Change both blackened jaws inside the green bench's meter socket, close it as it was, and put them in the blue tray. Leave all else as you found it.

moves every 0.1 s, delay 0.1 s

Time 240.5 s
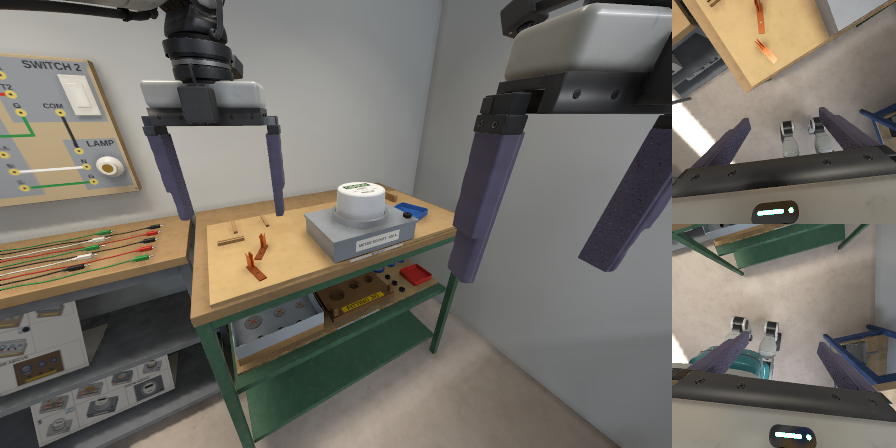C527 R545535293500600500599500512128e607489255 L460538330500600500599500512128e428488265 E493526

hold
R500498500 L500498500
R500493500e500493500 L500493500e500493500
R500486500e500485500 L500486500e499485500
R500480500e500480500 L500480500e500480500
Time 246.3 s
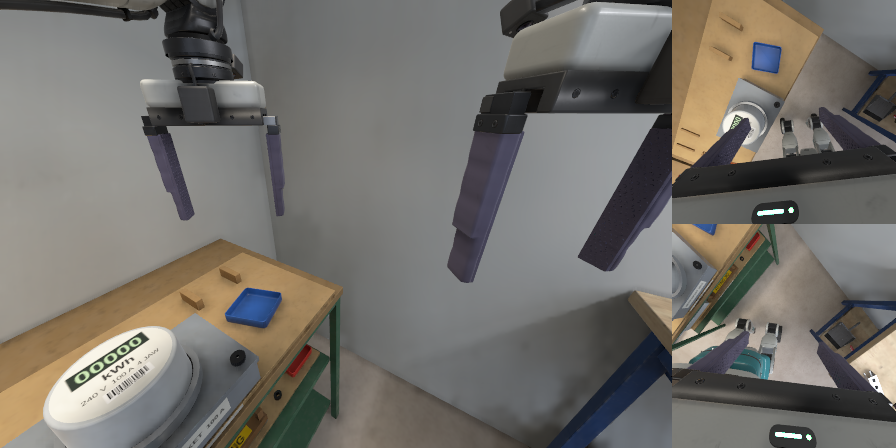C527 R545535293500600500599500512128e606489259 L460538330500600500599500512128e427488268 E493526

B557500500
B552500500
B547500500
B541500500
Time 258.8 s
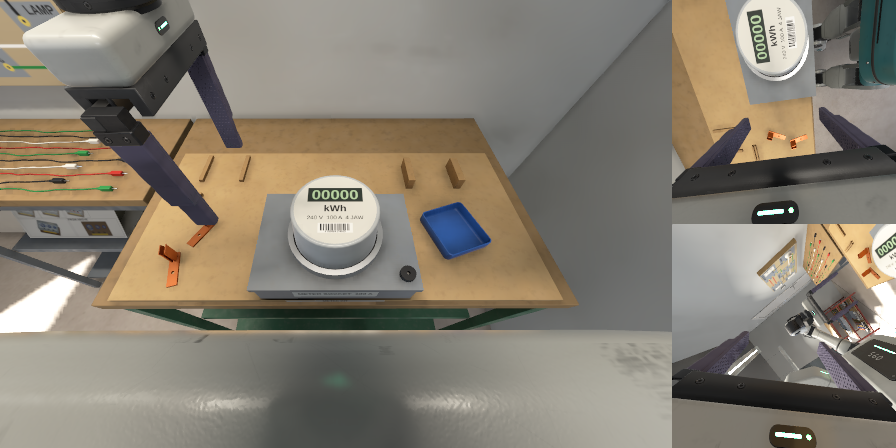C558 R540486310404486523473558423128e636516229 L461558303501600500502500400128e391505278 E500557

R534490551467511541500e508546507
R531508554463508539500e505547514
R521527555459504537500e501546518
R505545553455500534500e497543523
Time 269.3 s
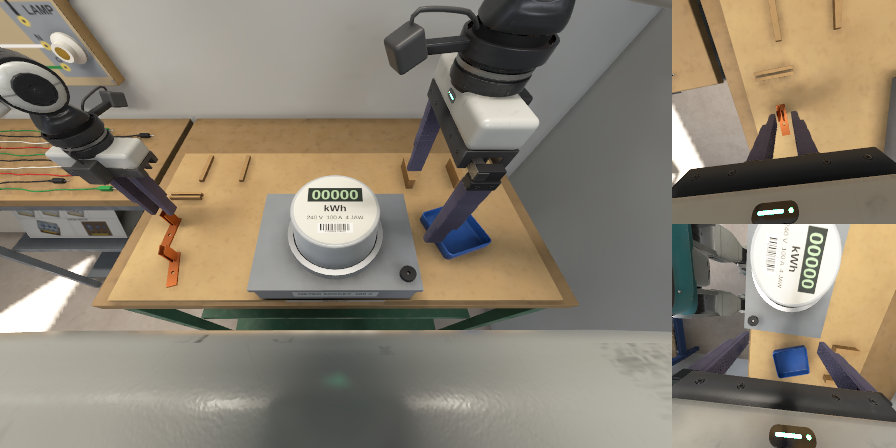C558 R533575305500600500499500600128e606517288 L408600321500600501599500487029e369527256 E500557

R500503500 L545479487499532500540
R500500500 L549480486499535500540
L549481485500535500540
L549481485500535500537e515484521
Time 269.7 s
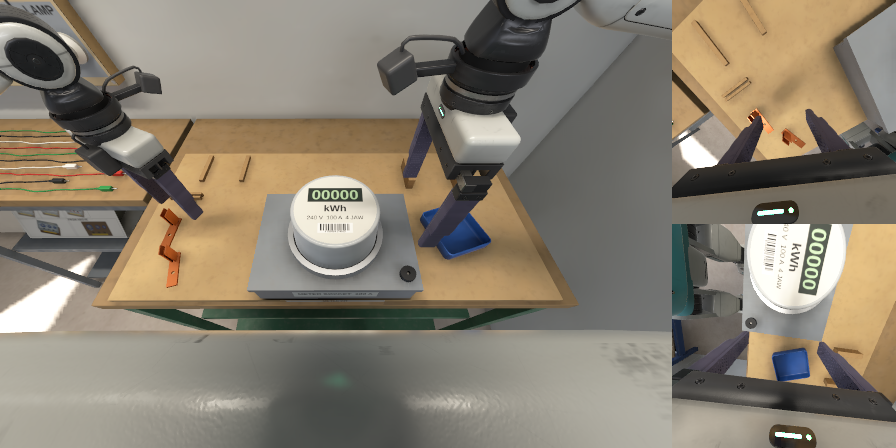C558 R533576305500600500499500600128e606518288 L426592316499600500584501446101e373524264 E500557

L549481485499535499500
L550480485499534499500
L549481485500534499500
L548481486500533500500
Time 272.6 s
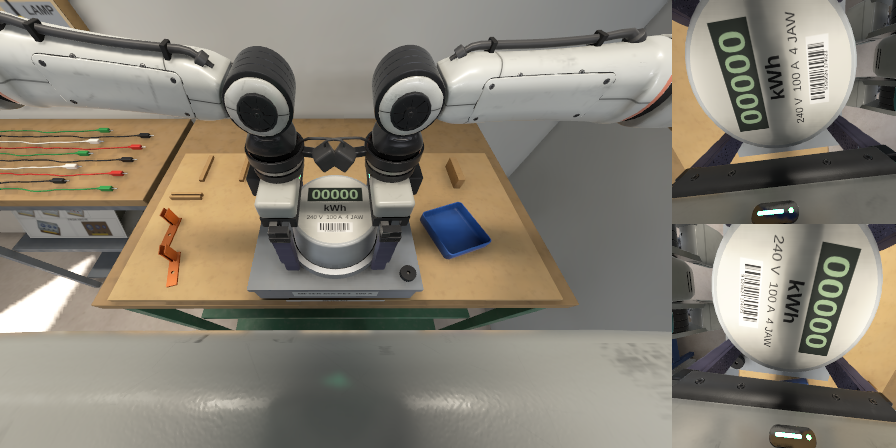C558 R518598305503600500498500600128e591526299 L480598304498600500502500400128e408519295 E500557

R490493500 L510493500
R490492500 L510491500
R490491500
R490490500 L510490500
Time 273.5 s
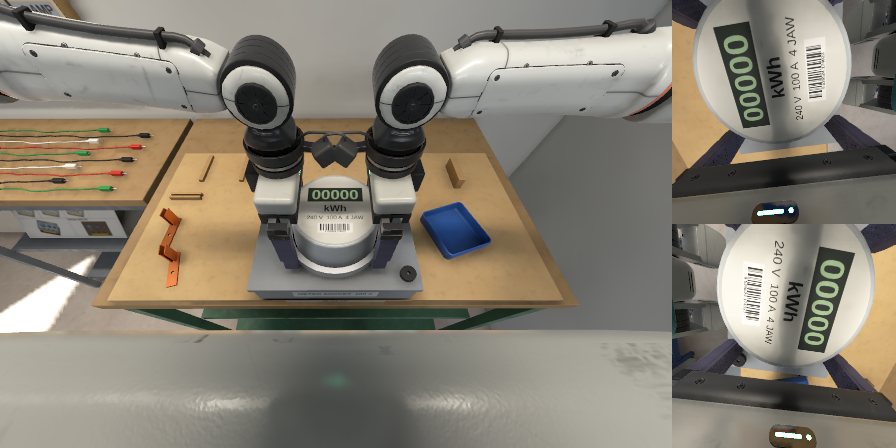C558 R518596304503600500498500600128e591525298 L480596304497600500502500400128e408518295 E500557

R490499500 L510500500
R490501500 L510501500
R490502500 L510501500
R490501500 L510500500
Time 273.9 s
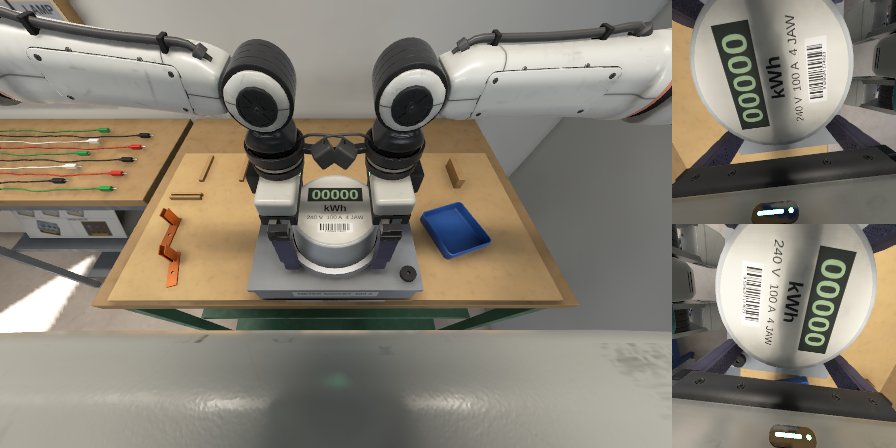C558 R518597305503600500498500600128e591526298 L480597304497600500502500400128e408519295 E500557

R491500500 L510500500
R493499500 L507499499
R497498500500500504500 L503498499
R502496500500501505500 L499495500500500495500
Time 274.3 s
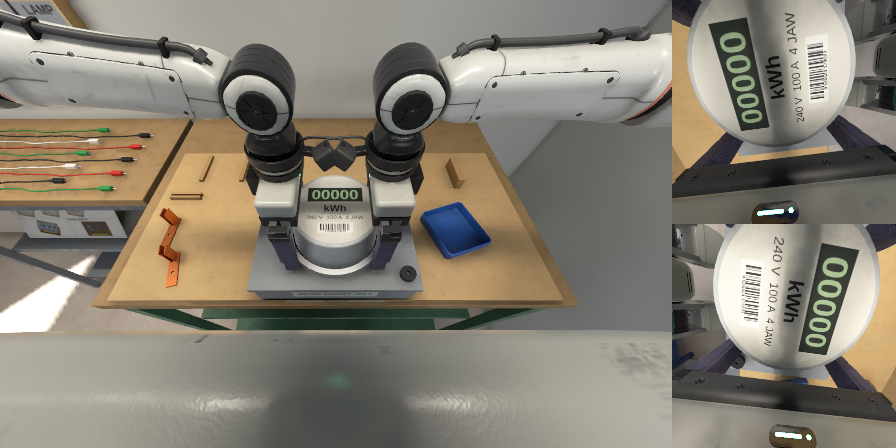C558 R518597304502600500498500600128e592526298 L480598304499600500502500400128e408519295 E500557

R506493500500501506500 L495493500500500494500
R505488500500500509500 L495489500500500491500
R500484500500500513500 L500485499500500488500
R494485500500500515500 L505485499500500485500
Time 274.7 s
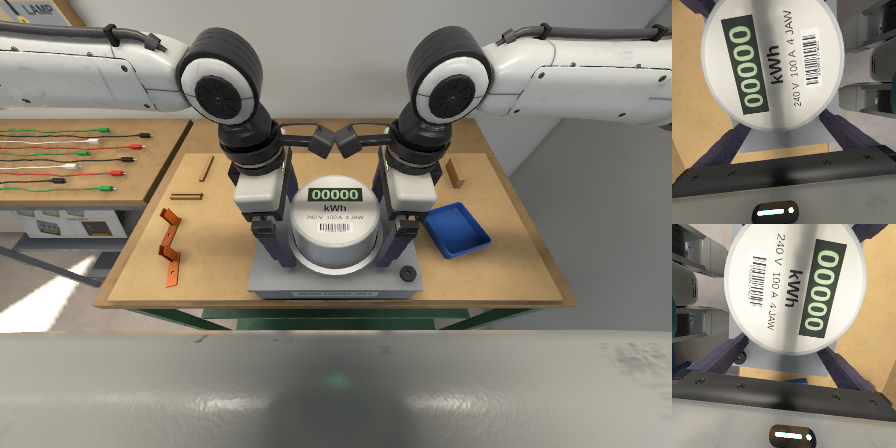C558 R520593305488599500499500600128e602527293 L479593304512599500502500400128e398521289 E500557

R490488500500500515500 L510488500500500484500
R488492500500500513500 L512491500500500486500
R487494501500500511500 L514494501500500489500
R486497500499500507500e502502499 L514497500500500494500e499501500
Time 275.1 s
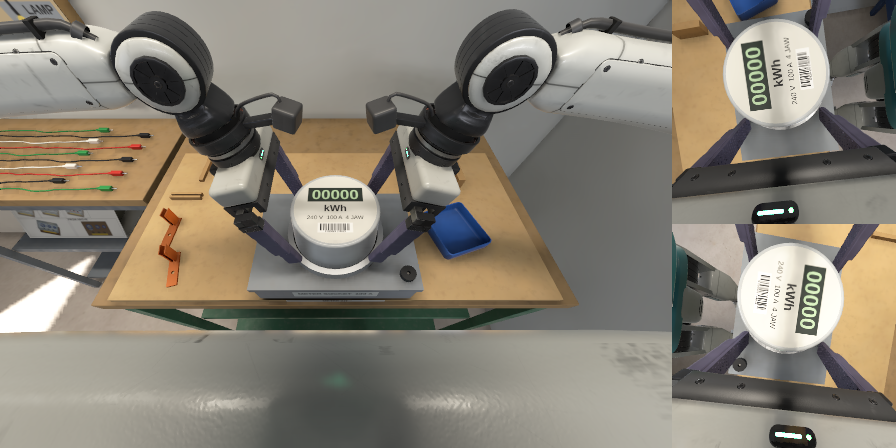C558 R515589305468595500499500600128e609531288 L484589304532595501502500400128e390525284 E500557

R487499500499500503500 L513498500500500497500e506496504
R490499500500500501500 L510499500e507498505
R491499501 L509500500
hold
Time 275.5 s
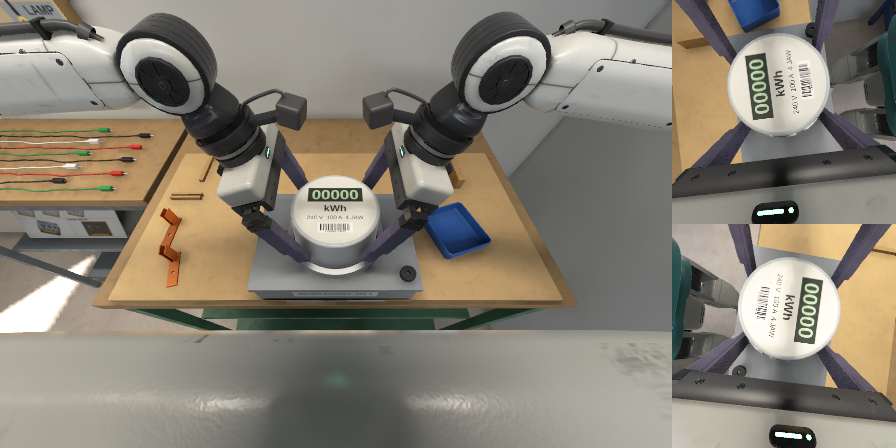C558 R512589304468595499498501600128e607530290 L487588304532595501502500400128e392524286 E500557

hold
R491498501 L509499500
R491497501 L509497500
R491494501 L509495500
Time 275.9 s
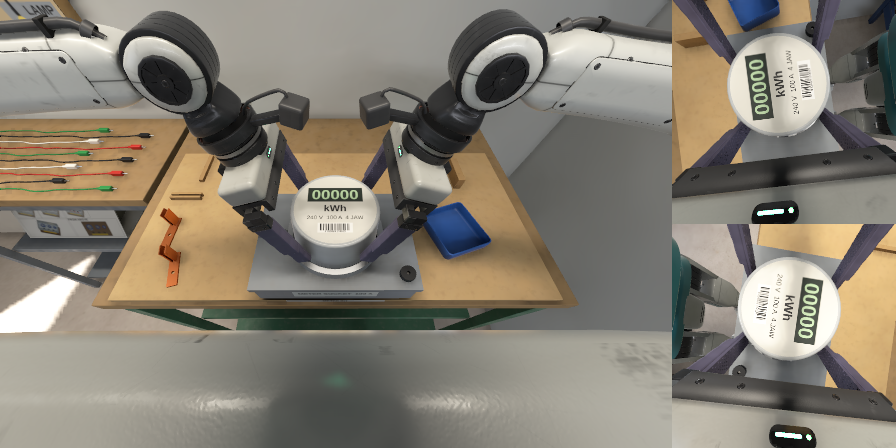C558 R512588304469595499498501600128e607530290 L487588304532595501502500400128e392524286 E500557

R491491501 L509491500
R491485501 L509485500
R491478501 L509479500
R491475500 L509476499
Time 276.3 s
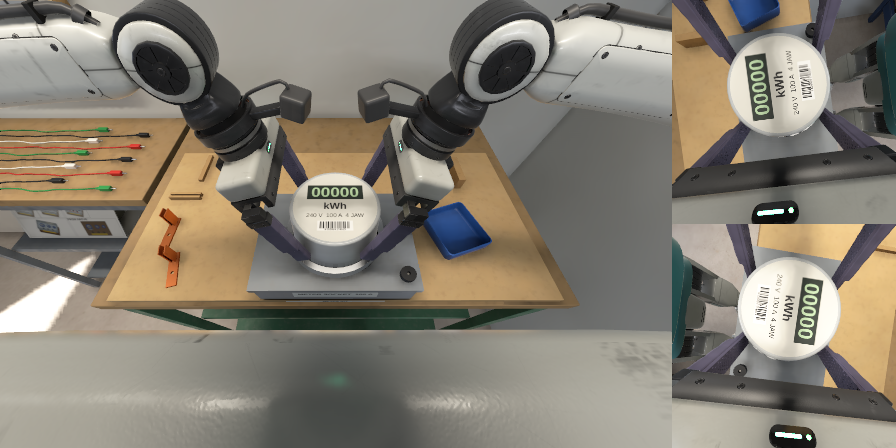C558 R512584304469595499498501600128e606528290 L487584304531595501502500400128e393522286 E500557

R491477500 L509478499
R491481501 L509481500
R491486500 L509486499
R491491500 L509491499
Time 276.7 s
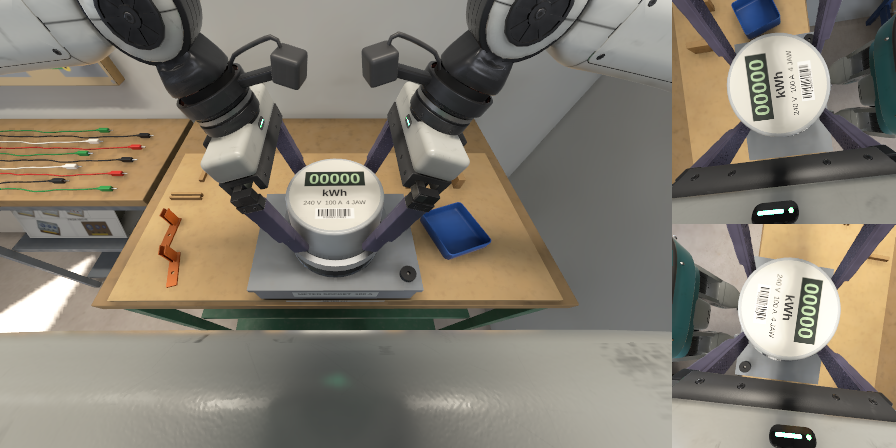C558 R512578304469595499498501600128e606525290 L487578304531595500502500400128e393519285 E500557

L509494500
hold
hold
R484497502 L503496501
R476497505 L495496504
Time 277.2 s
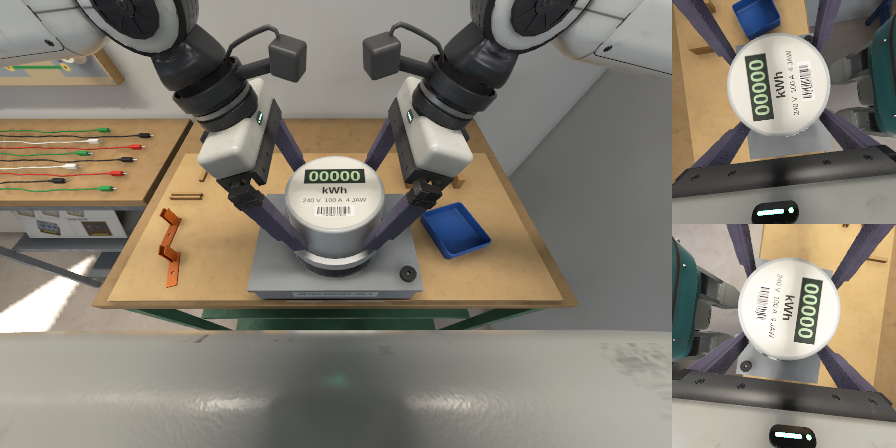C558 R512577304469595499499501600128e605525291 L486577304531595500502500400128e392519285 E500557

R465497508 L483497507e481505485
R455496510 L474497509e476506479
R450496511e462494519 L468497510e474507475
R448496512 L466497511
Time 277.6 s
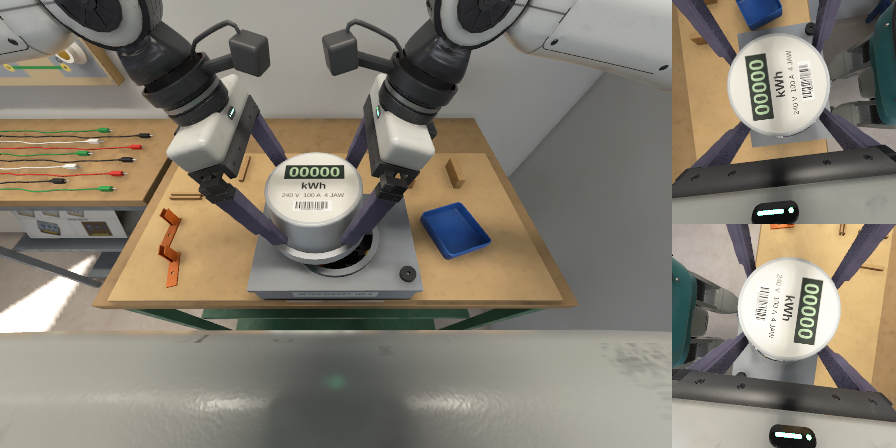C558 R500577308469595499499501600128e592523298 L474577308531595500502500400128e383521276 E500557

R447496512 L466497511
R447496512 L465497511
R447496512 L465497511
R447496512 L466497511
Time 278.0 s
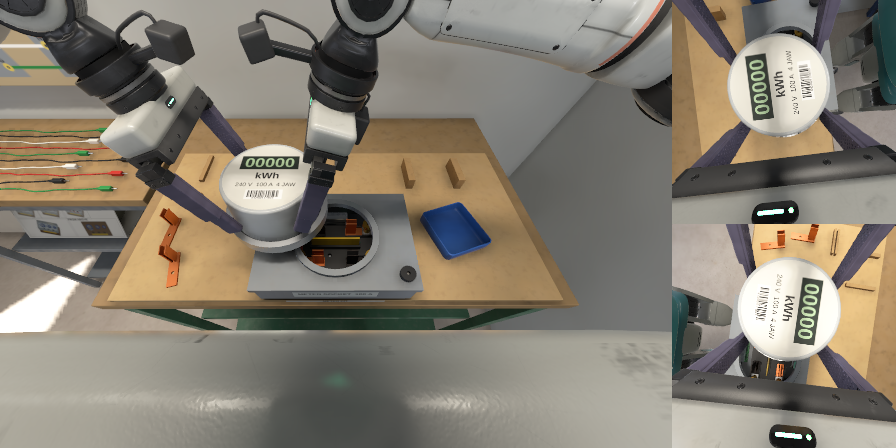C558 R481577313470595499498501600128e573522303 L456577313532595500502500400128e375526266 E500557

R448496512e457497504 L466497511
R448496511 L466497511
R447496511 L466498510
R448497511 L467499510
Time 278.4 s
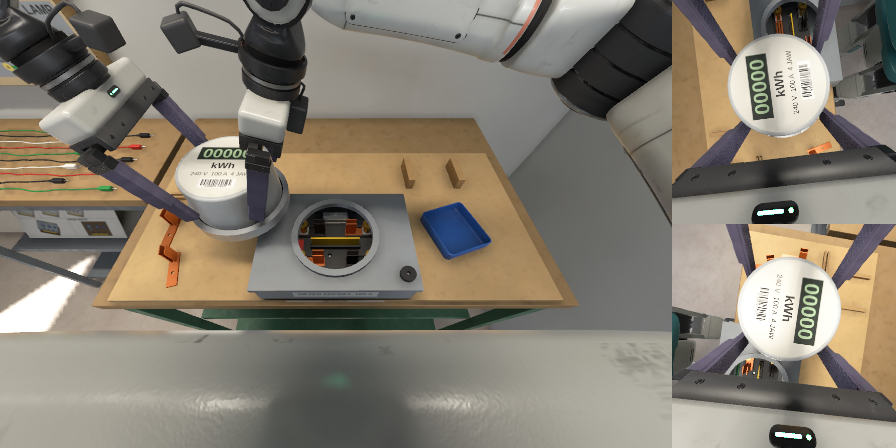C558 R463577318470595498498501600128e554522304 L437577318532595500502500400128e370528258 E500557

R455502509 L473504509e495501489
R463509507 L481510506
R475518504 L493519503
R484525501 L502527500
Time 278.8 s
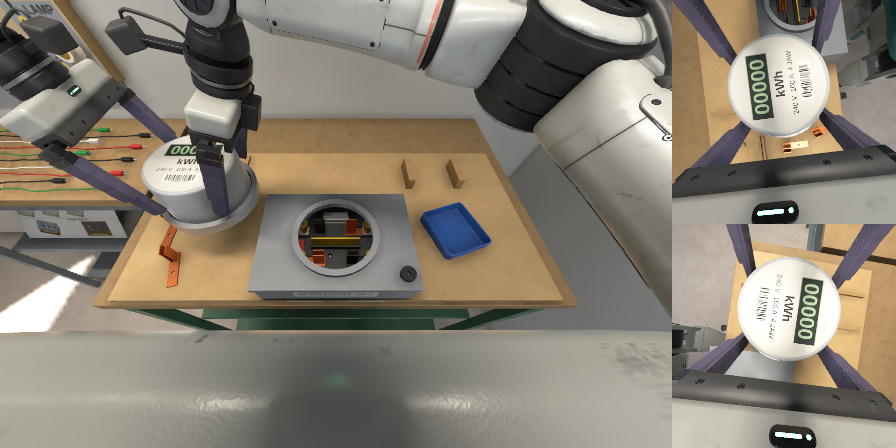C558 R449582322469595499498501600128e541525302 L423581321532595501502500400128e368530254 E500557

R489529500e500517502 L507531499
R491528499e501516502 L509530498
R491524499e501512501 L509526498
R491519498e500512501 L509521498
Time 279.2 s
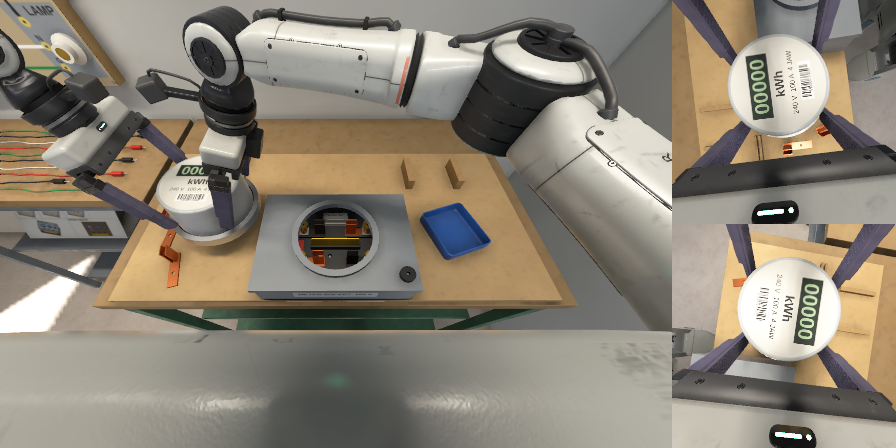C558 R448596322469595499498501600128e541532302 L422595322532595501503500400128e368533253 E500557

R492512499e502509500 L509514498
R492506499 L510508499
R492503499 L510505498
R491499499 L509502499
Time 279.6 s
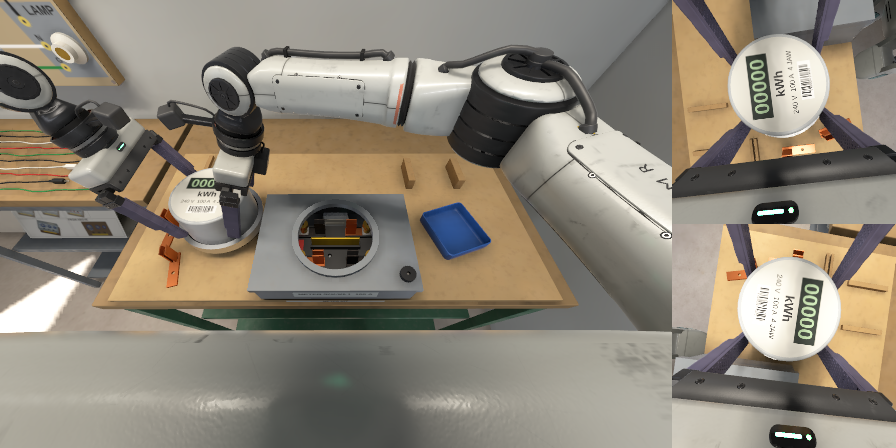C558 R448601322469595499498501600128e542534303 L422601322532595501502500400128e368534253 E500557

R492500499
hold
hold
R495500499 L507500498
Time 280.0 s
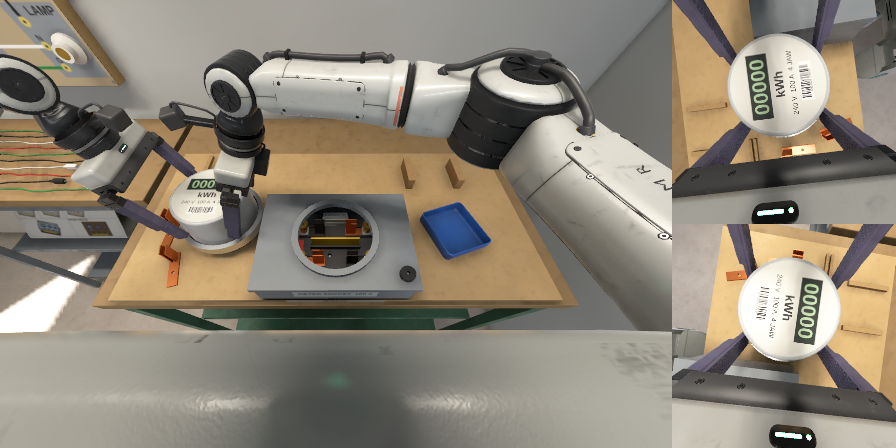C558 R448602322468595499498501600128e542535303 L422601322532595501502500400128e368534254 E500557

R499499499 L503500498
R505495499501500501500 L497496498500501499500
R512489499501500498500 L489490499500500503500
R515479500500501493500 L485479499500500507500
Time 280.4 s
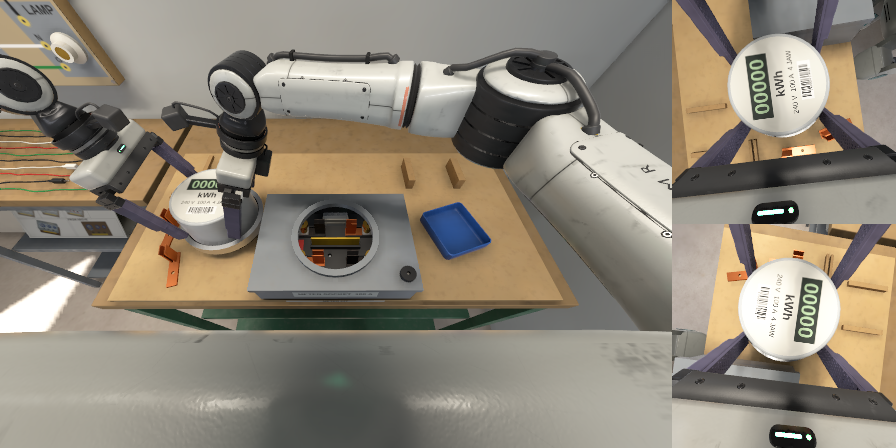C558 R450599322468595500498500600128e545533303 L420599321531595501502500400128e367534253 E500557

R513472500500500489500 L487472500500500510500
R508474500500500489500 L491474500500500510500
R506481499500500492500 L495481499500500508500
R505487499499502496500 L499486499
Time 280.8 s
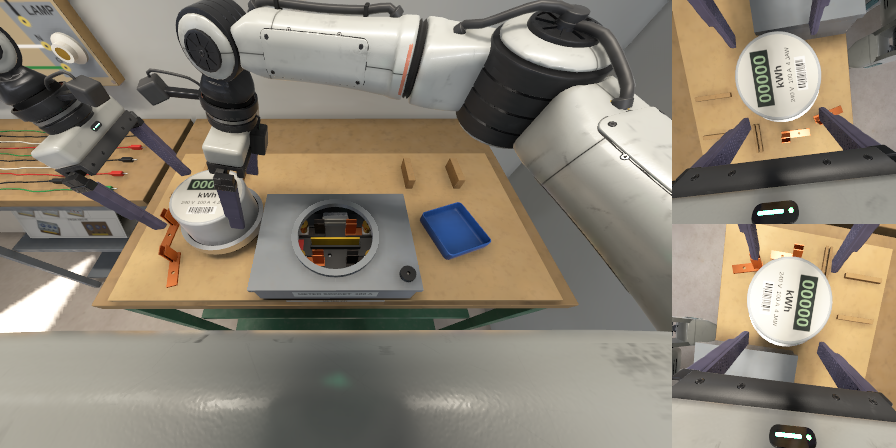C558 R454589322482598500499500600128e539525301 L416589321518598501502501400128e368531255 E500557

R507490498499504499460 L504489497499500502460
R518492492498512499460e519489503 L513490489499500504460
R530493485497522498460 L523489481500501507460e504491507
R541497479497530498460 L530491475500501509460e506489511
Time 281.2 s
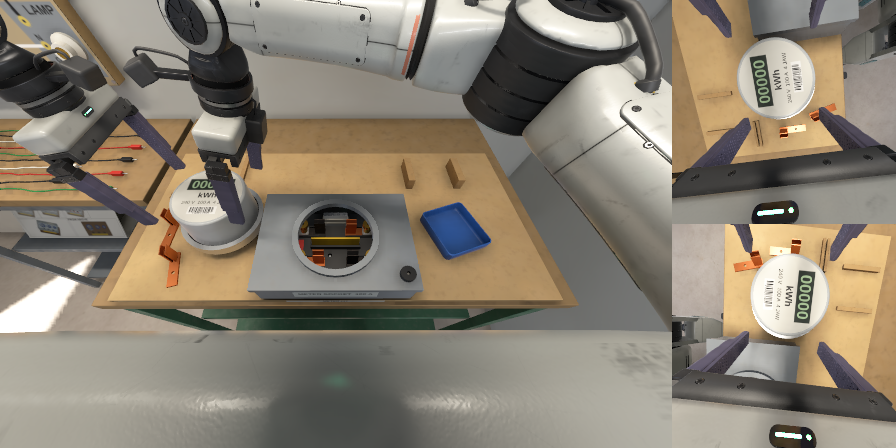C558 R460585319483599500512502599111e547521302 L420585318513599500502500400113e370528257 E500557

R548502477497534498460 L532495473500500509460e508489514
R551505476496536498460 L526498477500500507460e508494514
R552505475495537497460 L517498485499500505460e507494512
R551505474496538497475 L508499493499500502474e504497507
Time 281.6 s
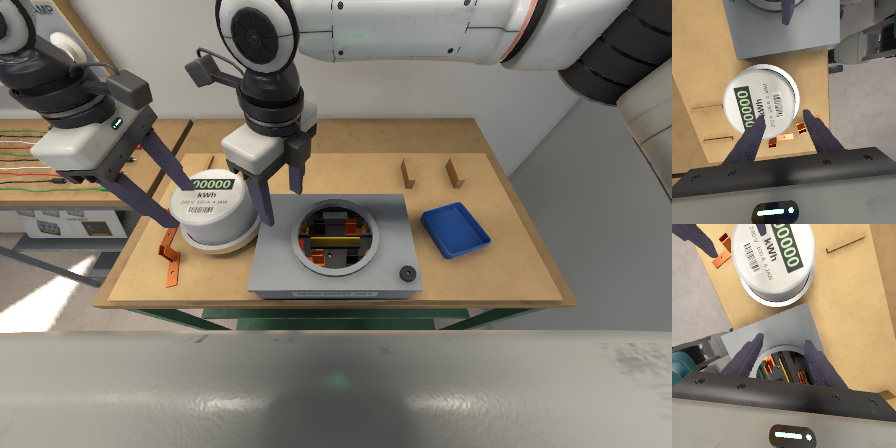C558 R483586308488599504565505576046e567516303 L432582307500600501501501400041e372525262 E500557

R551506474496538497500
R551506474496537497500
R552506474496537497500 L500500500
R552506474496537497500
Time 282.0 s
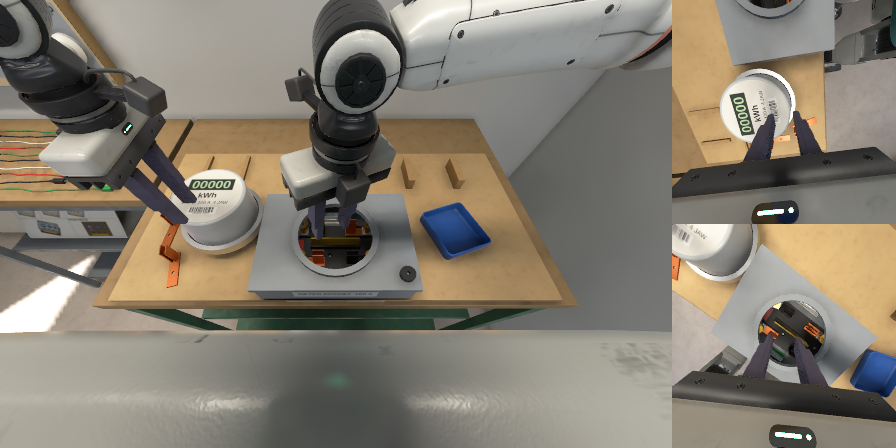C558 R506589297493600505596505529040e585512298 L433583307500600500501500400034e373525263 E500557

R551506474496537497500e538494481
R549505475496536497500e538495478
R545505477496533497500e537499478 L500500500
R534504483497524498500e527501482
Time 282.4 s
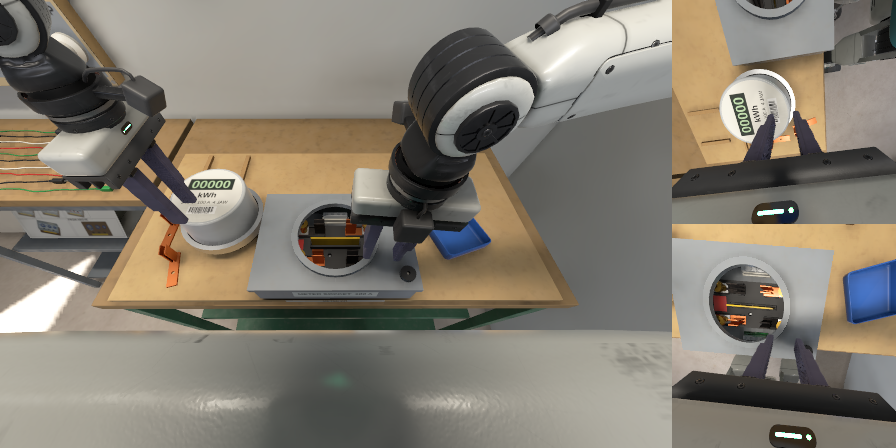C558 R525590288498600502598503482040e602511289 L433582307500600500501500400034e373525263 E500557

R521503490498515498500
R509502496499507499500
R502502499
hold
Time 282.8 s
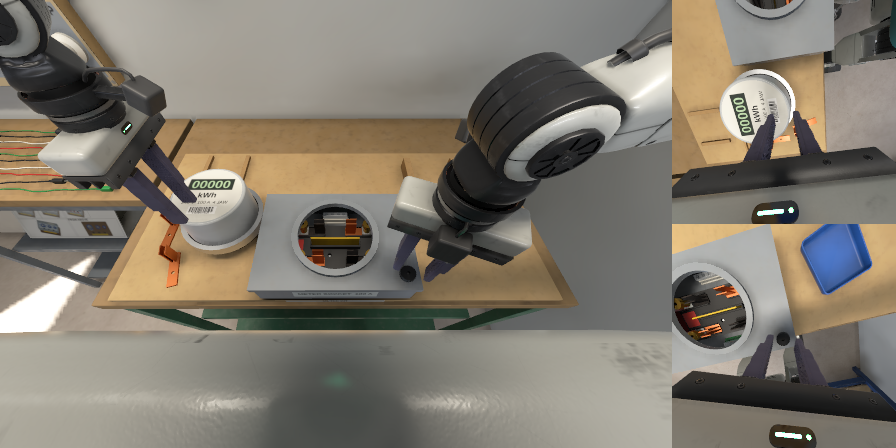C558 R532592284499600501593501463040e607511286 L433582307500600500501500400034e373525263 E500557

R500501500
hold
hold
R499504500
R499508500
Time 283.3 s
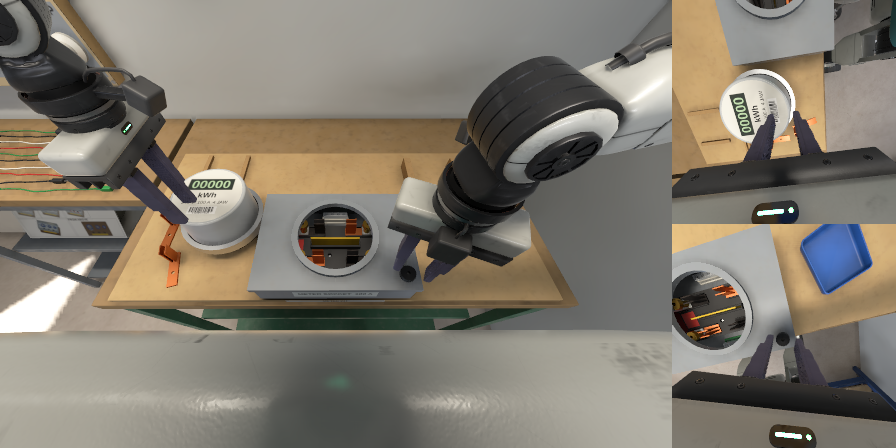C558 R532592284500600500593500463040e606512286 L433582307500600500501500400034e373525263 E500557

R499512499
R499514499
R499511500
R499507500500500500460
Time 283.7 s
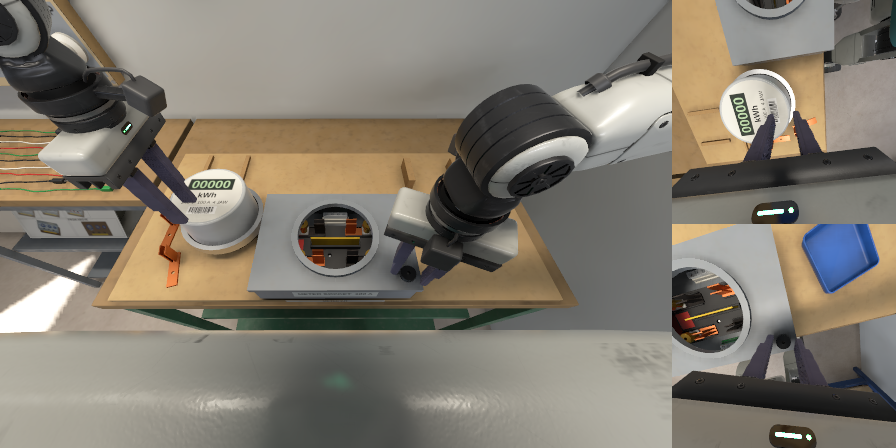C558 R532598284500600500593500463040e605514288 L433582307500600500501500400034e373525263 E500557

R500503500
hold
hold
hold
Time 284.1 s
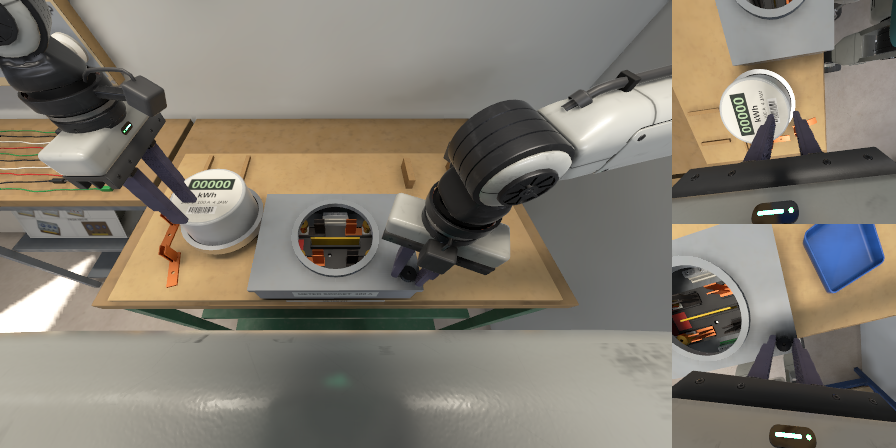C558 R532599284500600500593500463025e605515288 L433582307500600500501500400034e373525263 E500557

hold
R500500500500496499500
R500500500500479499500
R500500500500461499500e500500501
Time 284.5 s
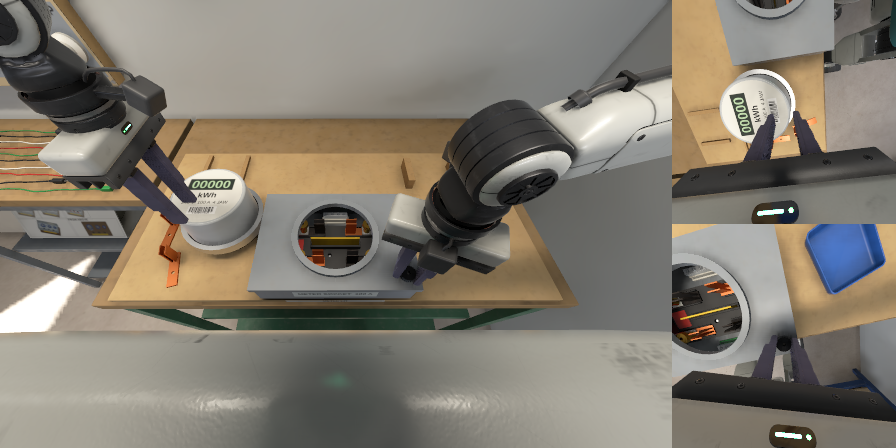C558 R532599284500600500599500483025e605515288 L433582307500600500501500400034e373525263 E500557

R500500500500453499500
R500500500500451500500
R500500500500450500500
R500500500500451499500
